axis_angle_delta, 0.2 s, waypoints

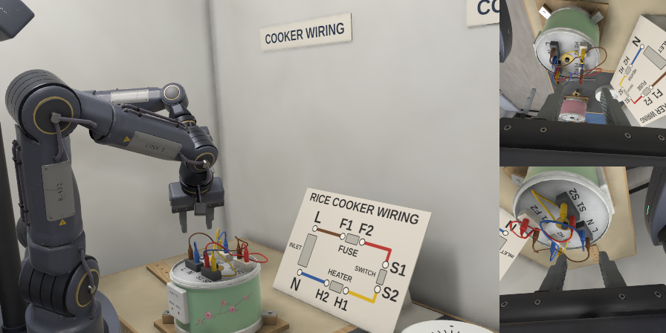R 364 -89 279, 11 55 -83, -98 17 -2, 45. L 446 102 361, 7 -53 -84, 98 17 -3, 51. Base. Camera 17 -1198 606, 40 90 -17, 91 -41 -7

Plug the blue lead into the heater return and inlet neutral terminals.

right position: -0.3 -1.7 2.6; rotation: -0.74 -0.07 0.66 0.1
base: 0.0 0.0 0.0
